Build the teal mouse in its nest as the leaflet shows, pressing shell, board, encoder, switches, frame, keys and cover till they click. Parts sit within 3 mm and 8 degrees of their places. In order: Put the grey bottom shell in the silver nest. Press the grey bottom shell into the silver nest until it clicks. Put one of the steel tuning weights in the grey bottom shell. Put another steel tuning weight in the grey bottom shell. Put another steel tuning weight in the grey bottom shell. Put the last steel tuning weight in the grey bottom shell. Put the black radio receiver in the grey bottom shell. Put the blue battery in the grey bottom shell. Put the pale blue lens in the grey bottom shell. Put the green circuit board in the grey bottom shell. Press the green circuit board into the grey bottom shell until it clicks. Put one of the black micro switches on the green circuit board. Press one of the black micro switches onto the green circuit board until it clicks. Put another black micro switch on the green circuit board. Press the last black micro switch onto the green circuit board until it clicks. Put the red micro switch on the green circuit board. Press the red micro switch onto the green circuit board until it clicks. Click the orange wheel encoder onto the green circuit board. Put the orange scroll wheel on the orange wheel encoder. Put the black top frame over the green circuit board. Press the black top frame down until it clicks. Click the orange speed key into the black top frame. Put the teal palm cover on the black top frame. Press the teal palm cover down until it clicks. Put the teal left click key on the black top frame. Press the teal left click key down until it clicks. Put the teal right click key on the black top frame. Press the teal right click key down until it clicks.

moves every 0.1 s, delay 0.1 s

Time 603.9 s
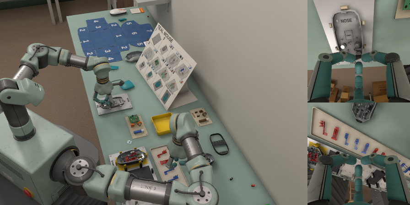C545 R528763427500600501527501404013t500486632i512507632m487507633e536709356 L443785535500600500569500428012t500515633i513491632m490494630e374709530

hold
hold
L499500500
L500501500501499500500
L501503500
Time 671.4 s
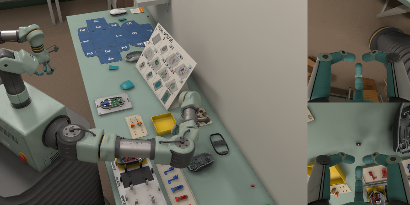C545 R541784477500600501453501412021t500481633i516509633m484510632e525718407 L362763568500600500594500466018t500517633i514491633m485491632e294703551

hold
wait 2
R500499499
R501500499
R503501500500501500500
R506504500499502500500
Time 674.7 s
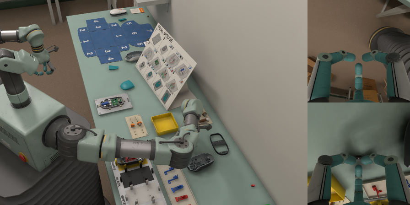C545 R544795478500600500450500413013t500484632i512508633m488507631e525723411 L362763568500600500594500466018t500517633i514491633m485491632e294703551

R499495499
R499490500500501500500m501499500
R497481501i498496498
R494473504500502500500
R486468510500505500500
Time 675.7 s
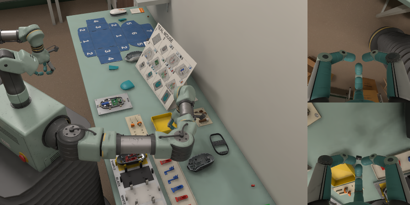C545 R532782489500600500436500424011t500485633i511508632m490505631e525719420 L362763568500600500594500466018t500517633i514491633m485491632e294703551

R437498551500525500500
R436499552501525500500
R437499552501525500500
R437499552501525500500
R437499552500525500500
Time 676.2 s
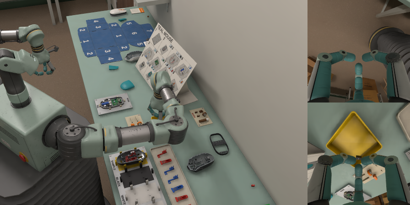C545 R509781508500600500415500447011t500484633i512508633m490505631e521723439 L362763568500600500594500466018t500517633i514491633m485491632e294703551

R437499552500525500500
R436499551501525500500
R437499551501525500500
R437499551501525500500
R438499550501525500500
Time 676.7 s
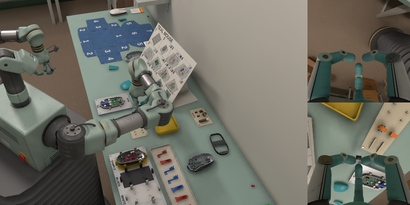C545 R483782530500600500402500480012t500484633i512508633m490505631e508726464 L362763568500600500594500466018t500517633i514491633m485491632e293703551

R443499546501523500500
R450499540501520500500
R462503530500515500500
R473507521500511500500
R485510511
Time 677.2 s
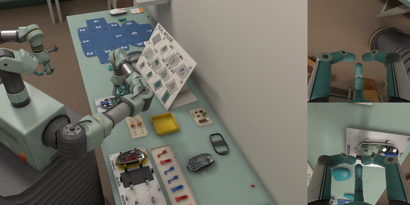C545 R461782549501600500401501511012t500484633i512508633m490505631e489727484 L362763568500600500594500466018t500517633i514491633m485491632e294703551

R494510504
hold
R500503499
hold
hold
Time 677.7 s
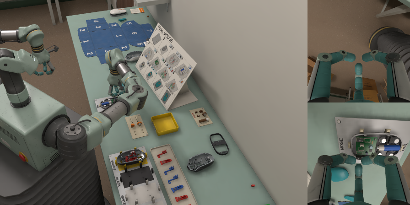C545 R457786552501600500401501516012t500484633i512508633m490505631e484730487 L362763568500600500594500466018t500517633i514491633m485491632e294703551

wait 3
R501498498
R501498497
hold
R501498498
hold
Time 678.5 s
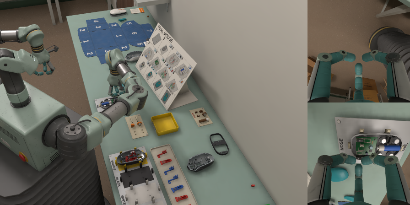C545 R457786552501600500401501516012t500484633i512508633m490505631e484730487 L362763568500600500594500466018t500517633i514491633m485491632e294703551

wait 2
R500499498
R500501497500496501500
R499503497500493502500
R499505496500490502500
R499506496500489502500
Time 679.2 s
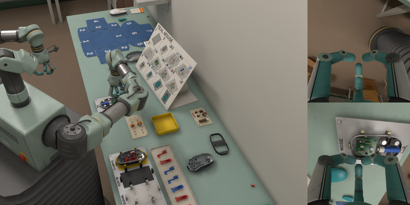C545 R457787552499600500400499510012t500484633i512508633m490505631e485730487 L362763568500600500594500466018t500517633i514491633m485491632e294703551

R499506497500491501500
R499506497
R499504498
R500503499
R500501500
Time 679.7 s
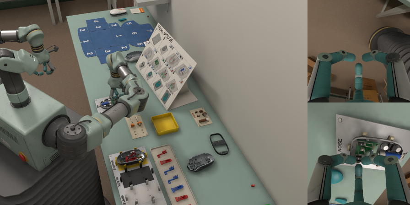C545 R457789551498600499400498502012t500484633i512508633m490505631e485732486 L362763568500600500594500466018t500517633i514491633m485491632e294703551

R500501500
hold
R500500499
R500500499
hold
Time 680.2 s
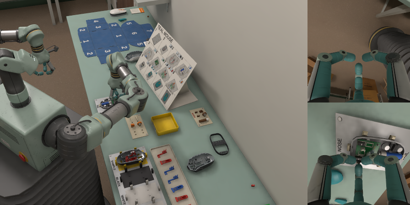C545 R457790552498600499400498502012t500485633i512508633m490505631e485732486 L362763568500600500594500466018t500517633i514491633m485491632e294703551

hold
Ri499496499
Rt500501499i499498499
Rt500499500i501500500
R502496495t500498500i501501500m498501500
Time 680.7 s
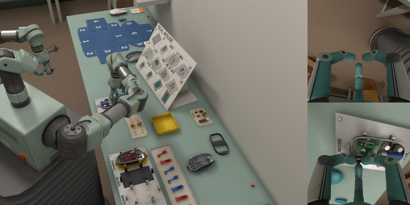C545 R457790552498600499400498502012t500484633i512508633m490505631e484732486 L362763568500600500594500466018t500517633i514491633m485491632e294703551

R504492492501500498500
R504490491t500499500i501501500
Ri501500500m498501501
Rt500501500m498501502
Rm498502502
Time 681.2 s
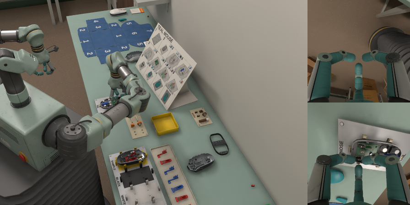C545 R458788550500600500400500502016t500483633i514508633m488507631e487731485 L362763568500600500594500466018t500517633i514491633m485491632e294703551

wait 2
Rt500505500i496497500m504497500
Rm504497500
Rt500505500i496497500m504497500
Rt500505500i495497500m504498500
Rt500505500m504498500
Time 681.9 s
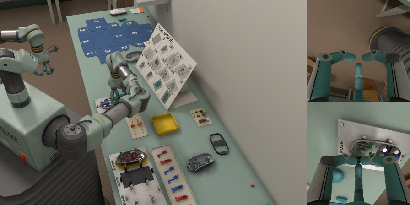C545 R458788550500600500400500502006t500489633i510505633m490505633e487731485 L362763568500600500594500466018t500517633i514491633m485491632e294703551

Rt500505500i495498500m504498500
Rt500503500i498499500
R500501499t500503498i496498497m504498497
R500502499i495497497m504497497
R500503499t500503498
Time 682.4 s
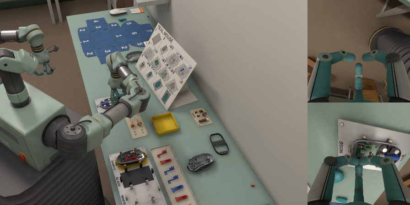C545 R458788550500600500400500502000t500493633i507504634m493504633e487731485 L362763568500600500594500466018t500517633i514491633m485491632e294703551

R500503498
R500503498
R501503498
R501504498t500510492i487492488m513493489
R501505499t500519483i476486474m523487475
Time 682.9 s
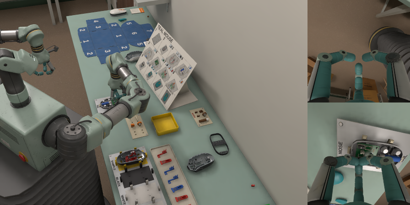C545 R458789550500600500400500502000t500493633i507504633m494504633e487732485 L362763568500600500594500466018t500517633i514491633m485491632e294703551

R500506499t500525476i471483462m529483463
R500507499t500524477
R500509499i471483463
R500510499
Rm528484465
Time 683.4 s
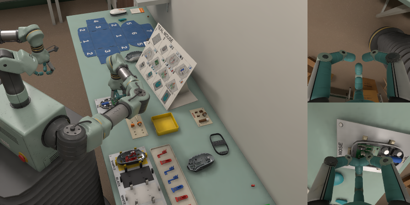C545 R458790550500600501400500502000t500494632i506504632m495503632e486732485 L362763568500600500594500466018t500517633i514491633m485491632e294703551

R500508499499500500500
R500506499
R500503499
R500499499
R499497499
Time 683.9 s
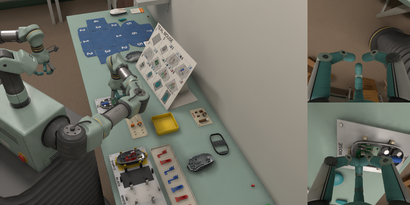C545 R458790550500600500400500502000t500494632i506504632m495503632e486732485 L362763568500600500594500466018t500517633i514491633m485491632e294703551

hold
R499497499
Rm528483464
hold
hold
R500494499t500515488i480488480m519489481
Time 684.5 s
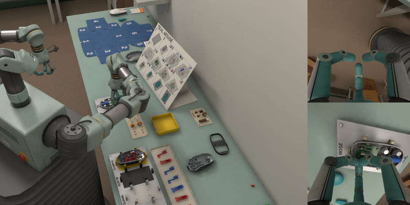C545 R458790550500600499400500502000t500494632i506504632m495503632e486732485 L362763568500600500594500466018t500517633i514491633m485491632e294703551

R500489499t500502499i496497498m504498498
R500481499t500493500i505503500m494503500
R501477497500501500500t500487501i510506500m489506500
R507478492501503500500
R515483486502507501500t500494500
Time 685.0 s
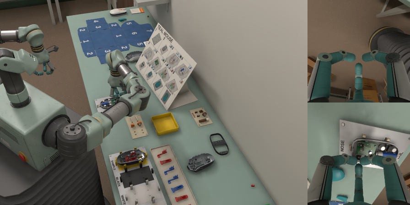C545 R458784549500600500400500503016t500483633i513508632m487508632e488728485 L362763568500600500594500466018t500517633i514491633m485491632e294703551

R528490475503512501500
R539495466504516502500
R549498456505521502500
R556498450507524502500
R560498446507526501500
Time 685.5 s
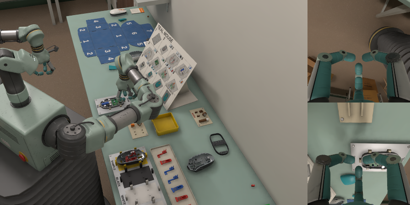C545 R474781536499600506403497526021t500482632i516509633m484509632e504731469 L362763568500600500594500466018t500517633i514491633m485491632e294703551

R562499445507526501500
R561499445507527501500
R561499445507527500500
R561499445507527499500
R562499445507526498500
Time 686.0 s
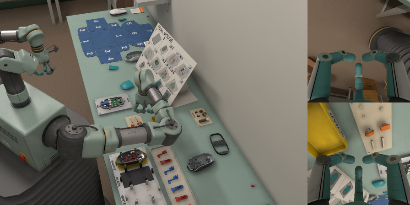C545 R497781516502599516418492556021t500482632i516509633m484509632e517735444 L362763568500600500594500466018t500517633i514491633m485491632e293703550

R562499445507526498500
R561499446507527497500
R561499446507527497500
R561499446506527497500
R561498446506526496500
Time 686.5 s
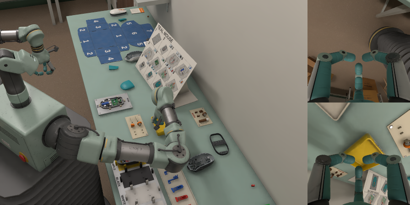C545 R522781495512596523444487582021t500482632i516509633m484509632e522736414 L362763568500600500594500466018t500517633i514491633m485491632e293703550

R560498446506526495500
R560499446506527495500
R560499446505527495500
R560499446505527494500
R561498446504527494500
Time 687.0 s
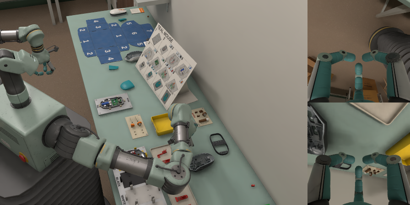C545 R550781470529593523481482597021t500482632i516509633m484509632e520732388 L362763568500600500594500466018t500517633i514491633m485491632e294703551

R561498447504527493500
R561498447504527493500
R560499447503527492500
R560499447503526492500
R560499448502526492500
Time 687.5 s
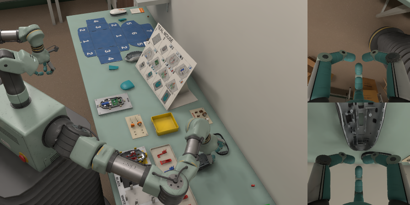C545 R576781448545588513516477596021t500482632i516509633m484509632e517727377 L362763568500600500594500466018t500517633i514491633m485491632e294703551

R560499448501527492500
R559498448501527492500
R557499450500526493500
R550499456500523493500
R542499463500519494500
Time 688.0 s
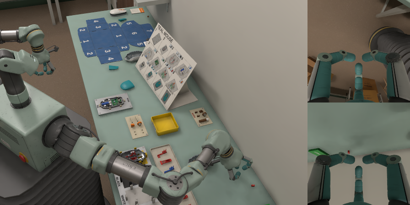C545 R600781427555583496547473584021t500482632i516509633m484509632e518729379 L362763568500600500594500466018t500517633i514491633m485491632e294703551

R529500473500514495500
R519501482499509497500
R509504491
R504506496
hold
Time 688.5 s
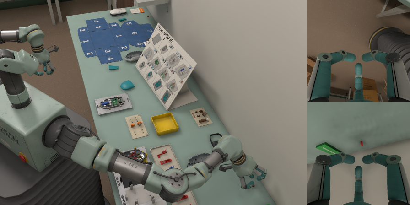C545 R609783419557581488557471577021t500482632i516509633m484509632e519732383 L362763568500600500594500466018t500517633i514491633m485491632e294703551

hold
hold
R498499500
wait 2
R496494500501497501500
R493489500501493503500
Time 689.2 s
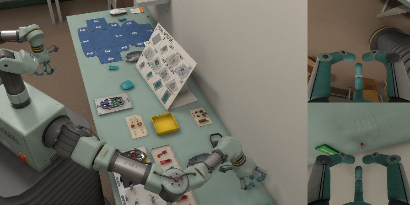C545 R609784419557581488557471577021t500482632i516509633m484509632e519732383 L362763568500600500594500466018t500517633i514491633m485491632e294703551

R488481501501486507500
R483475502501479512500
R476474504499470517500
R471478505498463520500
R468486506495458521500
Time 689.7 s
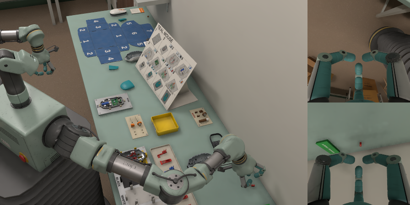C545 R602777421546589502538478590021t500482632i516509633m484509632e518725378 L362763568500600500594500466018t500517633i514491633m485491632e294703551

R467492507494456522500
R466496508491456521500
R467497509489457520500
R469497509488461517500
R474497507488466514500
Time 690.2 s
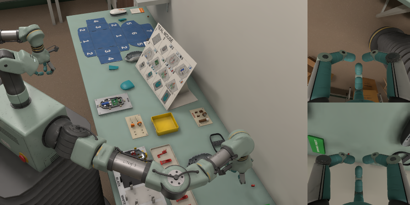C545 R589775424513599510485493599021t500482633i516509633m484509632e520722384 L362763568500600500594500466018t500517633i514491633m485491632e294703551

R480497505491475510500
R486498503493483506500
R492498501496491503500
hold
R498499499
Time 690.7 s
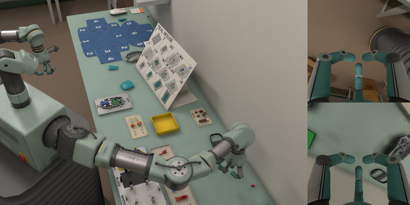C545 R582774426500600501457499590021t500482632i516509633m484509632e522721388 L362763568500600500594500466018t500517633i514491633m485491632e294703551

hold
hold
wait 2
R497499501
hold
hold
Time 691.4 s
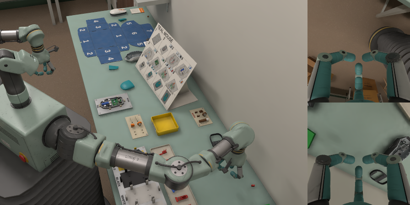C545 R581774426500600500457500590021t500482633i516509633m484509632e522721388 L362763568500600500594500466018t500517633i514491633m485491632e294703551

hold
hold
B498498502
B492492507
B484483515
B475474523
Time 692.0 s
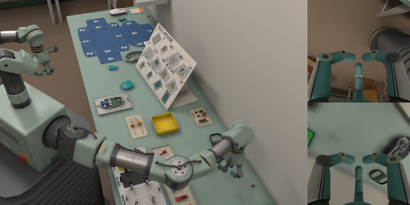C545 R582774427500600500455500589021t500482632i516509633m484509632e524721386 L361764566500600500594500467018t500517633i514491633m485491632e292703544

B468467530
B462460536
B458455540
B455453542
B455452543
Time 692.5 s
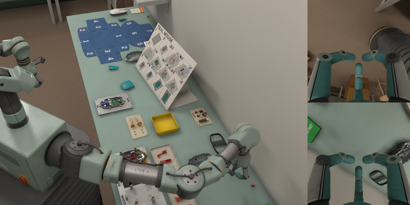C545 R587774424500600500445500583021t500482632i516509633m484509632e535721376 L351763534500600500598500479018t500517633i514491633m485491632e285703502

B456453542
B459456539
B463461535
R499498501500499500500 B469467530
B476474524
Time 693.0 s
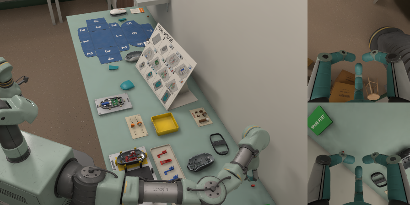C545 R594775422500600501433499574021t500482632i516509633m484509632e549721369 L345763496500600501600500493018t500517633i514491633m485491632e283703458

B484483516
B492492507
hold
R497497501
hold
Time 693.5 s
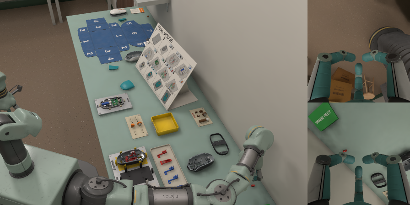C545 R596775422500600500430500571021t500482632i516509633m484509632e552721368 L344763487500600501600500497018t500517633i514491633m485491632e284703449

hold
hold
hold
hold
hold
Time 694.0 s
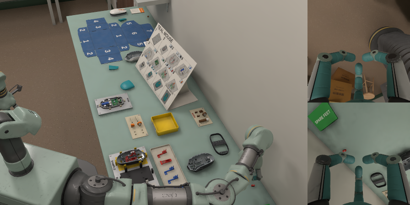C545 R596774422500600501430499571021t500482632i516509633m484509632e552721367 L344763487500600501600500497018t500517633i514491633m485491632e284703449

R503498500500501498500
R508499500501502496500
R517503500502503493500
R523508501502504490500
R523516501502504490500
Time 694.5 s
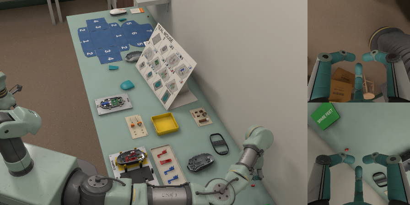C545 R600775422505600501431502573021t500482632i516509633m484509632e552722368 L344763487500600500600500497018t500517633i514491633m485491632e284703449

R518522501502504492500
R510522500
R504517500501501497500
hold
R499503499
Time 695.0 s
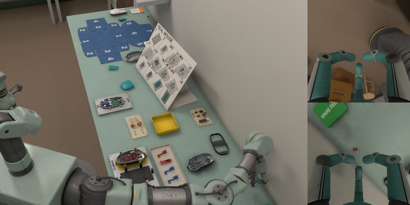C545 R606783423513599503435506575021t500482632i516509633m484509632e551725368 L344763487500600500600500497018t500517633i514491633m485491632e284703449

hold
hold
hold
R501500498
R503502497
R505507496
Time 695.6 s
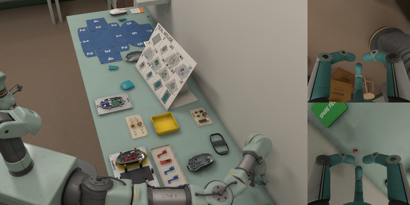C545 R606784422514599503435507575021t500482632i516509633m484509632e551726368 L344763487500600500600500497018t500517633i514491633m485491632e284703449

R506511495500499500500
R505517496
R503521497
R501521498
R500519498
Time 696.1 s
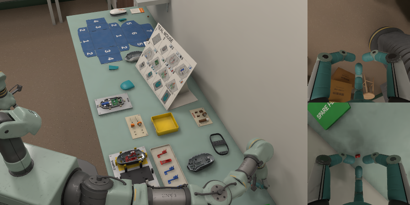C545 R608790421514599503434507575021t500482632i516509633m484509632e550728370 L344763487500600500600500497018t500517633i514491633m485491632e284703449

R499514499500500500500
R499509499
hold
hold
hold
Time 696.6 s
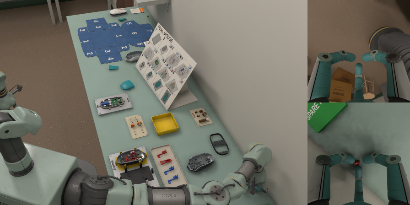C545 R609796421513599503434507575021t500482632i516509633m484509632e550731371 L344763487500600500600500497018t500517633i514491633m485491632e284703449

hold
Rt500506500i496497500m504498500
hold
Rt500505500i495497500m504498500
Rt500504500i495498500m504498500
Rt500504500i495498500m504498500
Rt500504500i495497500m504497500
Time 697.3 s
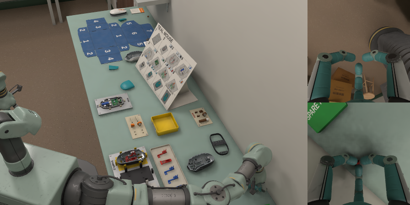C545 R609796421513599503434507575008t500489633i510506633m489507633e550731371 L344763487500600500600500497018t500517633i514491633m485491632e284703449

Rt500499500i495497500m500499500
Rt500501499i499499499m501499499
Rt500503498i498499497m504497497
Rt500504498i498499497
R498497500
